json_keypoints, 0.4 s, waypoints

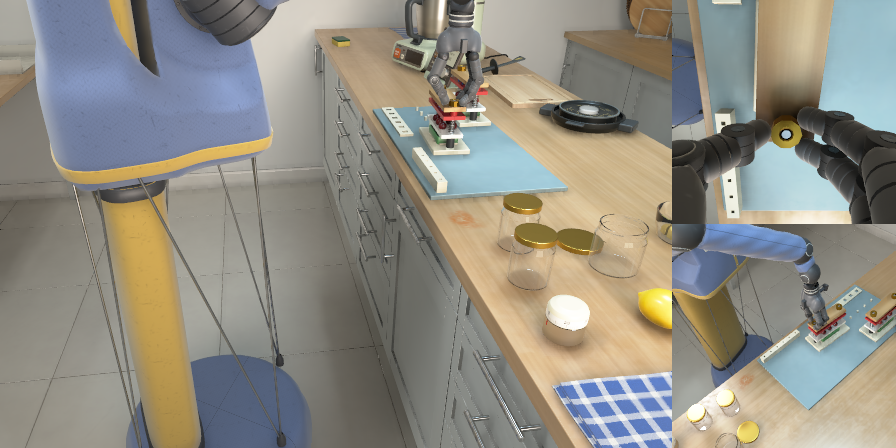R 688 -77 1085, 1 0 -100, 94 -33 1, 21, tips 0 -23 176, 15 21 178, -15 21 178. Base. Camera -206 -1273 1518, 37 79 -48, 91 -42 0
{"arm": {"points": [686.5, -77.3, 1205.2, 667.9, -70.5, 1085.1, 707.1, -84.2, 1085.4], "thumb": [0.0, -22.9, 176.3], "index": [15.2, 20.9, 178.4], "middle": [-15.2, 21.2, 178.5]}, "base": [0.0, 0.0, 0.000]}

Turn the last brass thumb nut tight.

{"arm": {"points": [686.7, -77.9, 1204.7, 671.0, -69.6, 1084.6, 703.8, -86.0, 1084.8], "thumb": [0.0, -19.3, 175.5], "index": [15.2, 15.0, 177.9], "middle": [-15.2, 16.6, 177.1]}, "base": [0.1, 0.0, 0.000]}
